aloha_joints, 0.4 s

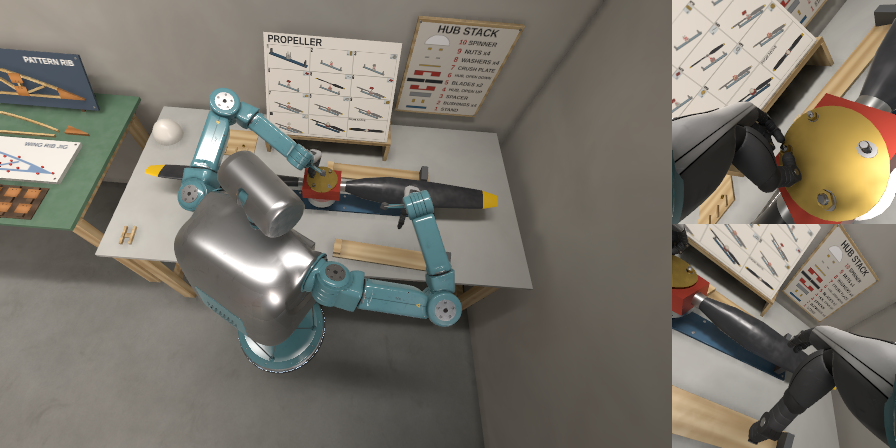R joints 76 69 -38 126 79 -90 35, 451 -289 293, 0 0 -100, 97 26 0, 96, tips 15 -22 118, 21 115 118, 4 117 120. L joints 122 25 -117 120 64 -78 114, 487 106 169, 0 0 -100, -96 -28 0, 10, tips 18 -29 106, 18 -65 108, 7 -43 70. Torso joints 275. Base. Camera -155 -367 1199, 42 23 -88, 55 -83 4
[2.124, 0.443, -2.036, 2.086, 1.125, -1.370, 1.997, 0.11, 0.018, -0.029, 0.106, 0.018, -0.065, 0.108, 0.007, -0.043, 0.070, 1.334, 1.207, -0.668, 2.200, 1.378, -1.566, 0.619, 1.00, 0.015, -0.022, 0.118, 0.021, 0.115, 0.118, 0.004, 0.117, 0.120, 0.275, 0.000, 0.000, 0.000]

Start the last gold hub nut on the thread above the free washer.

[2.152, 0.444, -2.033, 2.087, 1.154, -1.367, 1.985, 0.14, 0.017, -0.027, 0.106, 0.017, -0.067, 0.108, 0.007, -0.044, 0.074, 1.332, 1.209, -0.668, 2.202, 1.378, -1.563, 0.619, 1.00, 0.015, -0.023, 0.118, 0.021, 0.115, 0.118, 0.004, 0.117, 0.120, 0.275, 0.000, 0.000, 0.000]
